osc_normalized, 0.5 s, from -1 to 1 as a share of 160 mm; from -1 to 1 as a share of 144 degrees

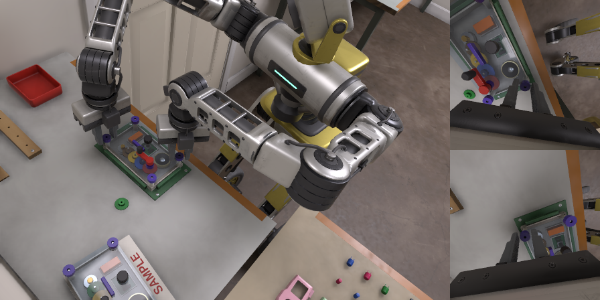R 488 -184 55, 0 0 -100, -100 -2 0, 26. L 378 -45 55, 0 0 -100, -88 48 0, 25. Base. Camera 719 316 737, -51 -36 -78, -74 65 18

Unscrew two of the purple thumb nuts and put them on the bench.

[0.003, 0.002, -0.001, 0.000, -0.001, -0.094, 1.00, 0.000, 0.000, 0.000, -0.001, 0.000, -0.094, 0.99, 0.000, 0.000, 0.000]
